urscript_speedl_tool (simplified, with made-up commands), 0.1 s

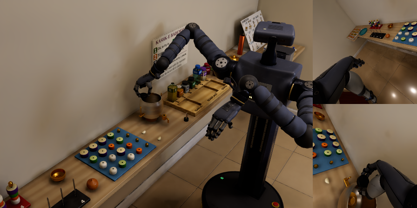R -63 991 1673, -1 100 0, -100 -1 9, 34, tips 15 21 124, 25 69 125, 6 71 125, -10 42 56, -22 42 51. L 269 825 1111, 0 100 0, 86 0 51, 96, tips 15 12 123, 21 -106 124, 4 -106 125, -13 -107 122, -28 -104 102. Base. Camera 1192, 1 53 85, 100 -1 0

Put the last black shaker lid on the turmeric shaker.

right: speedl(in_tool([0.000, 0.000, 0.000, 0.00, 0.00, 0.00]), a=5)
right: rq_move(204)
right: set_thumb([0.000, 0.000, 0.000])
right: set_index([0.000, 0.000, 0.000])
right: set_middle([0.000, 0.000, 0.000])
right: set_ring([0.000, 0.000, 0.000])
right: set_little([0.000, 0.000, 0.000])
left: speedl(in_tool([0.000, 0.000, 0.000, 0.00, 0.00, 0.00]), a=5)
left: rq_move(0)
left: set_thumb([0.000, 0.000, 0.000])
left: set_index([0.000, 0.000, 0.000])
left: set_middle([0.000, 0.000, 0.000])
left: set_ring([0.000, 0.000, 0.000])
left: set_little([0.000, 0.000, 0.000])
set_base([-0.315, 0.000, -0.01])
